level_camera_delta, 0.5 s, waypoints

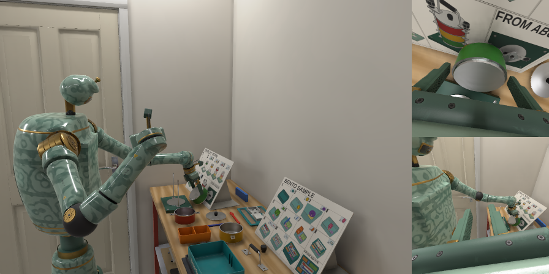R -219 180 1052, -28 7 96, 93 -22 29, 32. L -51 601 1650, 31 94 14, 43 -1 -90, 110. Base. Camera 1539, 0 17 98, 100 0 0

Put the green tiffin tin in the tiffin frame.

R500500500500500500500 L510531504
